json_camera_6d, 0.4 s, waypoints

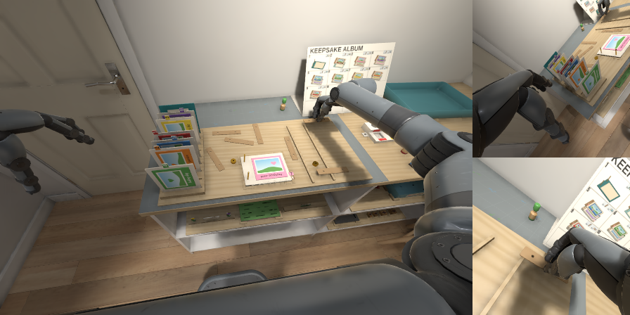R 372 -186 806, -7 63 78, -14 -78 61, 6, tips 16 35 124, 24 55 124, 6 59 125, -13 41 57. L -336 4 335, -1 62 79, -21 77 -60, 96, tips 17 13 122, 29 -106 123, 6 -107 125, -18 -107 121. Base. Head -8 52. Camera 574, 0 -62 -79
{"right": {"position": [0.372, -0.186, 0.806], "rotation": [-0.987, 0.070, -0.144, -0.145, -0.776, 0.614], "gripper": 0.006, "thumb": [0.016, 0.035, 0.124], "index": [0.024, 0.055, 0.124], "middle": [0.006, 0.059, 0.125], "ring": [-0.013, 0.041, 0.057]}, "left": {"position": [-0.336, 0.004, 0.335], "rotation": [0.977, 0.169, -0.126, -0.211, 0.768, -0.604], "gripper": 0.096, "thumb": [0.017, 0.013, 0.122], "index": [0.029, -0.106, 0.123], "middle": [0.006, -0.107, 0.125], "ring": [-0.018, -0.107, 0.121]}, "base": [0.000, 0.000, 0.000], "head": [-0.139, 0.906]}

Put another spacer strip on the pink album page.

{"right": {"position": [0.363, -0.183, 0.797], "rotation": [-0.978, 0.113, -0.177, -0.199, -0.767, 0.611], "gripper": 0.000, "thumb": [0.017, 0.047, 0.120], "index": [0.024, 0.050, 0.123], "middle": [0.006, 0.053, 0.123], "ring": [-0.013, 0.043, 0.056]}, "left": {"position": [-0.336, 0.005, 0.335], "rotation": [0.977, 0.169, -0.126, -0.211, 0.768, -0.604], "gripper": 0.096, "thumb": [0.017, 0.013, 0.122], "index": [0.029, -0.106, 0.123], "middle": [0.006, -0.107, 0.125], "ring": [-0.018, -0.107, 0.121]}, "base": [0.000, 0.000, 0.000], "head": [-0.139, 0.906]}
